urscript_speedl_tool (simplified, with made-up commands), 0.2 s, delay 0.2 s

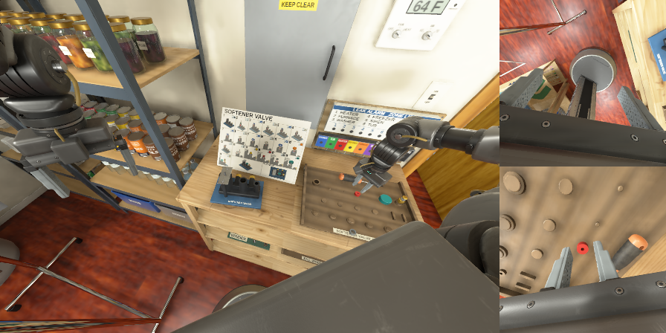R 471 589 414, 0 100 0, -46 0 89, 32. L -317 281 217, -7 99 -13, 82 13 56, 110. Head -20 48. Camera 1513, 0 74 67, 100 0 0

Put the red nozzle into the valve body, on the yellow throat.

right: speedl(in_tool([-0.016, -0.009, 0.004, 0.00, 0.00, 0.00]), a=5)
right: rq_move(181)
left: speedl(in_tool([0.000, 0.000, 0.000, 0.00, 0.00, 0.00]), a=5)
left: rq_move(0)
set_head([0.00, 0.00])
